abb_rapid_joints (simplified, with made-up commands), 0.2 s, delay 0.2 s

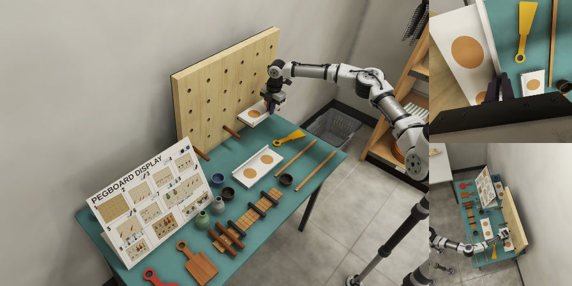R joints 56 98 -108 60 106 -79 -72, 825 -300 902, -1 0 -100, -96 28 1, 8. Torso joints 664. Base. Camera 503 830 1801, 34 -63 -70, -87 -49 1
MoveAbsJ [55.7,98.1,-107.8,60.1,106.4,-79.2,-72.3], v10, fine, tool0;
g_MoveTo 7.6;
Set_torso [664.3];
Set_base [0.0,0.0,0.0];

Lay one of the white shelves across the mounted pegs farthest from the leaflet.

MoveAbsJ [53.5,96.9,-107.9,56.0,105.7,-79.2,-73.9], v100, fine, tool0;
g_MoveTo 0.0;
